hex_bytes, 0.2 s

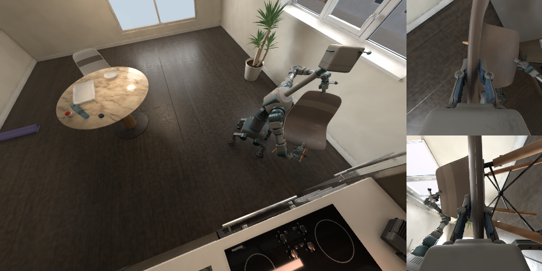R 1127 1466 731, 72 -5 69, 2 100 5, 12. L 1308 1132 1165, 32 86 -40, -37 -28 -89, 19. Base. Camera 1948, -3 86 51, 100 4 0

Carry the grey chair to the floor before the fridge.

808910806800800800FEF7887BF8DE800800800FF6800800800
